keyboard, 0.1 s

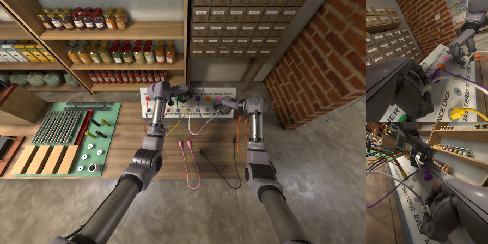R 212 640 403, -40 92 2, -70 -32 64, 2, tips 16 35 107, 22 58 109, 5 45 62, -12 43 55, -28 40 50. L 35 591 453, 42 91 3, -71 34 -62, 2, tips 15 -34 109, 22 -57 109, 5 -45 62, -12 -43 55, -28 -40 51. Base. Head 0 63. Camera 1538, 0 89 45, 100 0 0

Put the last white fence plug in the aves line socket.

R> x2 thumb -1 -7 4 index 1 6 5 L> x2 thumb -1 8 4 index 0 -7 5
